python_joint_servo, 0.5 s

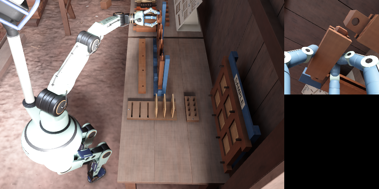R joints -25 54 45 73 -69 113, 785 115 296, 76 -65 6, 5 -3 -100, 24, tips 0 -33 145, 8 11 141, -7 12 141. Torso joints 164. Base. Camera -136 -850 1289, 37 46 -81, 77 -63 0
arm.servo_j([-0.428, 0.940, 0.792, 1.282, -1.206, 1.970])
arm.gripper.move(0.024)
arm.move_thumb(0.000, -0.033, 0.145)
arm.move_index(0.008, 0.011, 0.141)
arm.move_middle(-0.007, 0.012, 0.141)
torso.move(0.164)
base.move(0.000, 0.000, 0.000)

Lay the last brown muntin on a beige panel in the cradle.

arm.servo_j([-0.410, 0.931, 0.796, 1.306, -1.159, 1.951])
arm.gripper.move(0.009)
arm.move_thumb(0.000, 0.001, 0.127)
arm.move_index(0.009, -0.013, 0.133)
arm.move_middle(-0.008, -0.013, 0.132)
